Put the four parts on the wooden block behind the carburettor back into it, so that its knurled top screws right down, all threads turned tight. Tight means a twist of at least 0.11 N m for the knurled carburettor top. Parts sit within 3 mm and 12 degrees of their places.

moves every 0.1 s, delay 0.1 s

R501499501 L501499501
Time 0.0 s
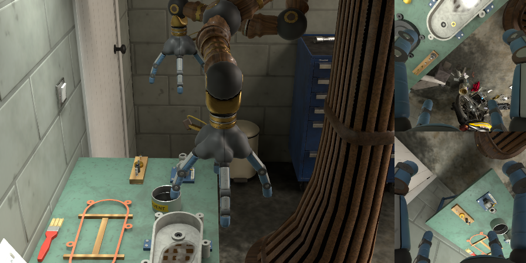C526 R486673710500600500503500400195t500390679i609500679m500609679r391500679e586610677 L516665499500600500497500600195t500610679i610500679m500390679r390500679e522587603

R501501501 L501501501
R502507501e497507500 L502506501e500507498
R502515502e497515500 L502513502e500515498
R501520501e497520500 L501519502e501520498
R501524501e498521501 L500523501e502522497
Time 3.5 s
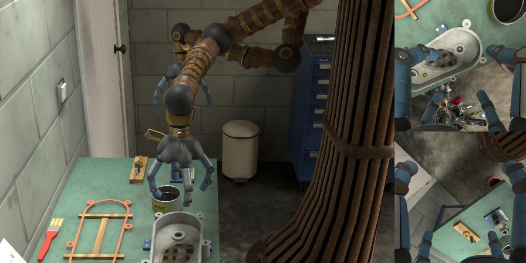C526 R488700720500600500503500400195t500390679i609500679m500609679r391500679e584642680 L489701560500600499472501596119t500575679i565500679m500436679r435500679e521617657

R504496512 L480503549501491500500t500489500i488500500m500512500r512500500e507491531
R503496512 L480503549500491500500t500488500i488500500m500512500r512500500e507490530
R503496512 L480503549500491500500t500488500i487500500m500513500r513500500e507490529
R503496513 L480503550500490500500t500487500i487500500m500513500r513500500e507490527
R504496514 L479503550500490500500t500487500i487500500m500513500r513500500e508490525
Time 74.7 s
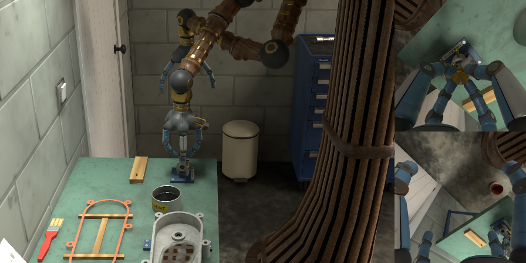C526 R493693745500600500503500400195t500390679i609500679m500609679r391500679e574638680 L490724654500600500505500400027t500524679i523500679m500476680r476500679e546590714

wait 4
L502498500
hold
hold
L502498500500499500500t500492497i491501496m501511495r509500496
L502498500500498500500t500498499i498500499m500503499r502500499e502505500
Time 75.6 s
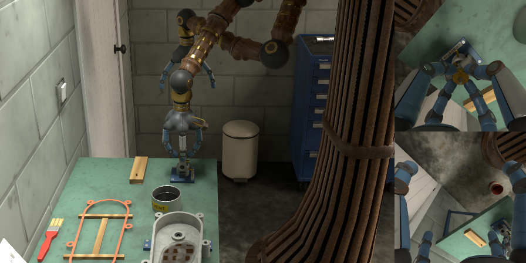C526 R493693745500600500503500400195t500390679i609500679m500609679r391500679e574638680 L490724654500600500505500400027t500524679i524501678m500477679r476500679e546590715

L502498500500497500500t500501500i501500500m500499500r499500500e502505500
L502498500500496500500t500501500i501500500m500499500r499500500
L501499500500491500500t500502499i502500499m500498499r498500499
L501499499500485500500t500502499i503500499m500498499r498500499
L501499499500475500500t500507499i507500500m500492499r494500499e496499497
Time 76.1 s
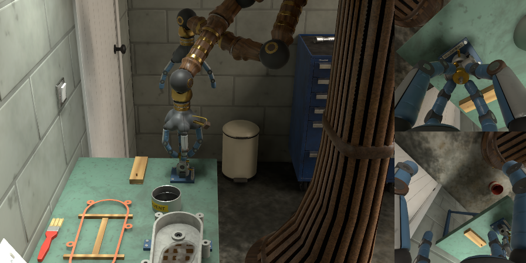C526 R493693745500600500503500400195t500390679i609500679m500609679r391500679e574638680 L490724654500600500517500401033t500527680i526501678m500474679r473500679e547591715

L501499499500464500500m500493500r493500500
L501499500500456500500t500504500m500495500r496500501e486486493
L501499500500452500500
L501500499500451500500e483484490
L501500499500452500500r501500500e482483489
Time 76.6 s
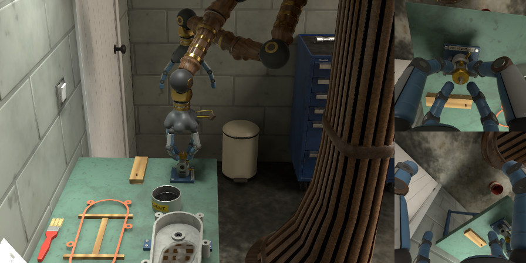C526 R493693745500600500503500400195t500390679i609500679m500609679r391500679e574638680 L490724654501600500581500442045t500533679i532501678m500468679r467500679e542585713

L501499500500452500500
L501498500500452500500e486486490
L502499500500453500500e485486488
L501499499500453501500
L501499499500452500500e487490488
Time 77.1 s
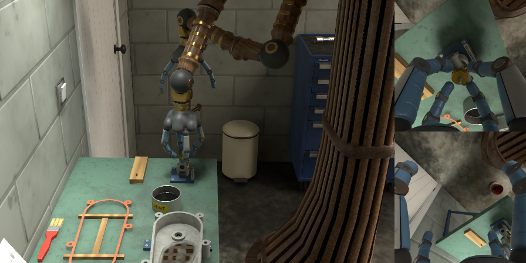C526 R493693745500600500503500400195t500390679i609500679m500609679r391500679e574638680 L490724654500600500595500531045t500533679i532501678m500468679r468500679e534576708

L501499500500452500500e486488487
L500499500500453500500
L501499500500453500500e489490489
L502499500500453500500
L501499500500454500500e489493487
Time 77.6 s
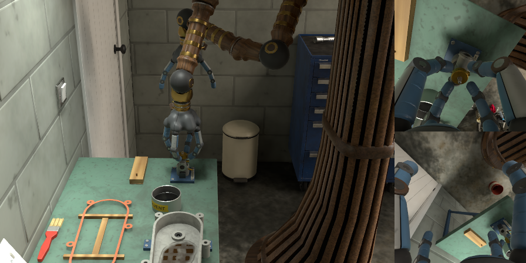C526 R493693745500600500503500400195t500390679i609500679m500609679r391500679e574639680 L490724654500600500532500595045t500533679i532501678m500468679r468500679e528569702

L501499500500454500500
L501499499500454501500e496500495
L502500500500455500500e501504501
L501499500500455500500
L501499500500455500500e500502500
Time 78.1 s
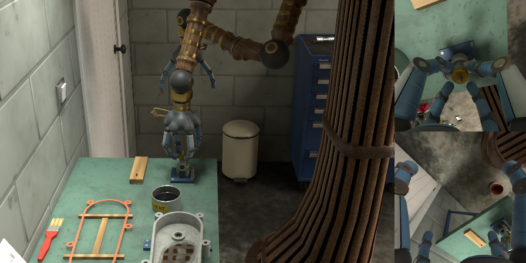C526 R493693745500600500503500400195t500390679i609500679m500609679r391500679e574638680 L490724654500600500446500584045t500533679i532501678m500468679r468500679e525566699

L502499500500454500500
L502499500500454500500e499502498
L501499500500455501500e501503501
L501500499500456501500e501504501
L502500499500461500500e504508504
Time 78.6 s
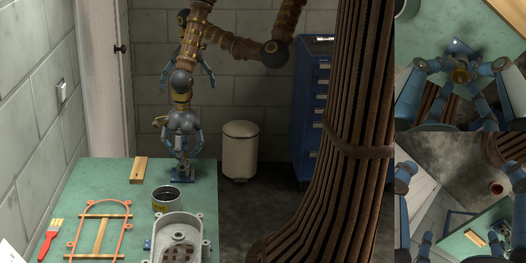C526 R493693745500600500503500400195t500390679i609500679m500609679r391500679e574638680 L490724654500600500401500512045t500533679i532501678m500468679r468500679e525566699

L500498500500470500500e509513509
L501500500500482500500e509513509
hold
hold
hold
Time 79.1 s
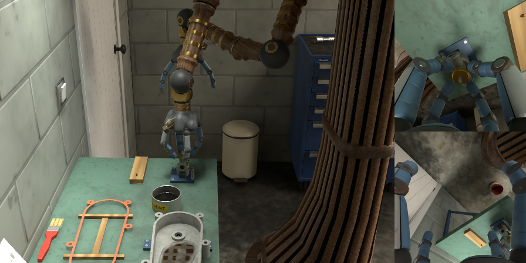C526 R493693745500600500503500400195t500390679i609500679m500609679r391500679e574638680 L490724654500600500404500473045t500533679i532501678m500468679r468500679e529570703

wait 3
L502500500
hold
hold
Lt500498500m500501500r502500500e502505502
L501500499500501500500t500494500i496499501m500505500r506500500e505510504
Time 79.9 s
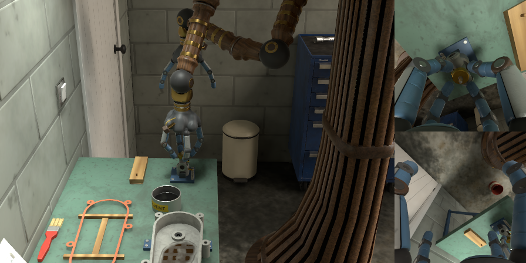C526 R493693745500600500503500400195t500390679i609500679m500609679r391500679e574638680 L490724654500600500404500473045t500533679i532501678m500468679r468500679e529570703

L502500499500502500500e507510506
L501499500500503500500t500494500i495500500m500505500r506500500e507509506
L501499500500504500500t500494500i494500500m500505500r506500500e507510506
L501499500500506500500t500499500i494500500m500505500r506500500e509511507
L502500499500511500500t500500499i494500500m500505500r502500499e516521511
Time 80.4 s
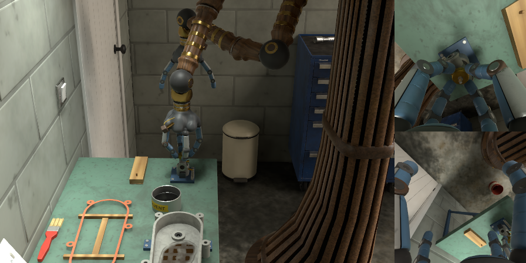C526 R493693745500600500503500400195t500390679i609500679m500609679r391500679e574639680 L490724654500600500402500479032t500526680i526500679m500474679r474500680e533574707

L502500500500518500500t500497498i498500499m500501499r503500498e525531516
L502500500500528501500t500492497i493500496m500506497r509500496e532541517
L501499500500537501500t500488495i488501493m500511494r515499493e521529509
L501499500500540500500t500487494i484501491m500515492r518499491
L501500500501540500500t500487494m500514493e502507499
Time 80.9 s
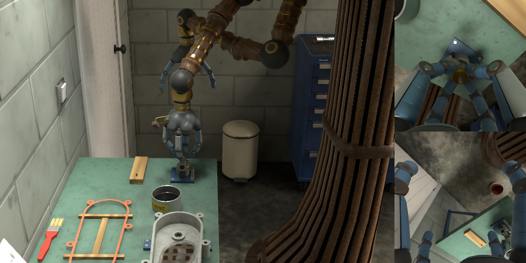C526 R493692745500600500503500400195t500390679i609500679m500609679r391500679e574638680 L490724654500600499404500529028t500525679i524499679m500476679r476500679e546589715

L502499500501540500500r516500492e498501498
L502498500500539500500i485502492e497499498
L502499500500539500500e495497497
L502499500500540500500e495497497
L501498500500540500500e498501498
